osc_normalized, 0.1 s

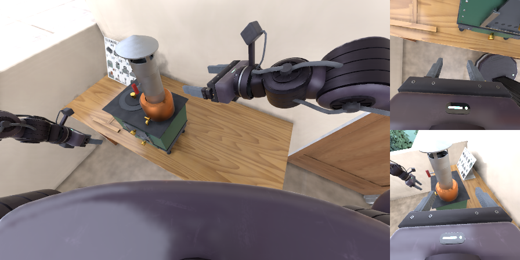R 426 2 521, 55 73 -40, 80 -60 0, 100. L 364 484 221, 32 -12 -94, -34 -94 0, 60. Base. Camera 120 3 763, 50 2 -86, 4 -100 0

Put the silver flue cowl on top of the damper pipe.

[0.000, -0.005, 0.001, 0.000, 0.000, 0.000, -0.81, 0.000, 0.000, 0.000, 0.000, 0.000, 0.000, -0.09, 0.000, 0.000, 0.000]
